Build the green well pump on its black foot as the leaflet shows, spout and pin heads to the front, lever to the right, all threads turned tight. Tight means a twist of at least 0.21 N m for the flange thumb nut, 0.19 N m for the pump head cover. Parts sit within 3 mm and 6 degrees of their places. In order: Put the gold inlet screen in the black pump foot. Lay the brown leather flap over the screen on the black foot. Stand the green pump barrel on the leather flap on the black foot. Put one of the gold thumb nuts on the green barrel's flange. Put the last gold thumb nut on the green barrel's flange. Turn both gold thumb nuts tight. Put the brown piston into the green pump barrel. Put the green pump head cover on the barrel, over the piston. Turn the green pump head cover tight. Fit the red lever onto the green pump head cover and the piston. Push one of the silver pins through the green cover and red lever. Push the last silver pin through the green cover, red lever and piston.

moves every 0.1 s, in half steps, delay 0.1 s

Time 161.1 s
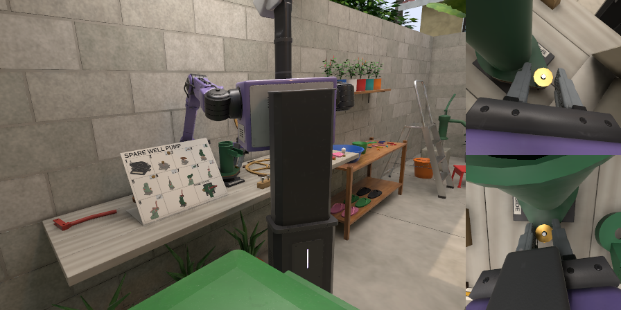C513 R499602609473590465420500560028e582524589 L475601586572568490487500401029e458488564

L497500500499504502500
L500500497499566502500
L498500496499606502500e564544538
L498498496500610500500
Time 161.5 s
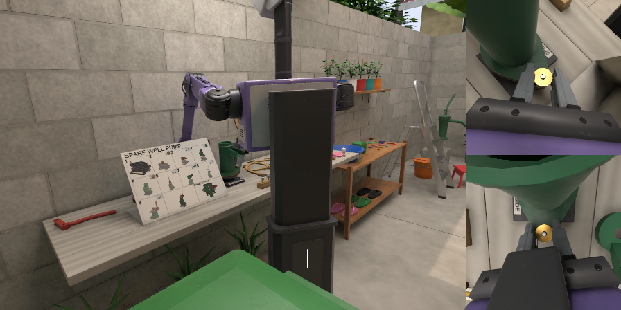C513 R499602609473590465420500560028e582524589 L474601586571568484478500403029e457488564

L497498498500590500500
L498498499500556500500
L497498500500530500500
L499498502
